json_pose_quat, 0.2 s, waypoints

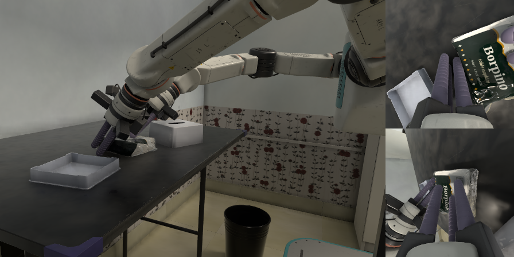R 660 420 800, 36 68 -64, 61 -69 -39, 29. L 669 519 771, 61 -2 -79, -18 -98 -12, 14. Camera 191 1028 953, 40 -90 -18, -91 -42 4
{"right": {"position": [0.660, 0.420, 0.800], "rotation": [0.305, -0.872, -0.249, -0.293], "gripper": 0.029}, "left": {"position": [0.669, 0.519, 0.771], "rotation": [0.026, -0.940, 0.107, -0.324], "gripper": 0.014}}

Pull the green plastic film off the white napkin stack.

{"right": {"position": [0.659, 0.423, 0.781], "rotation": [0.299, -0.875, -0.251, -0.285], "gripper": 0.030}, "left": {"position": [0.671, 0.514, 0.771], "rotation": [0.023, -0.941, 0.099, -0.324]}}
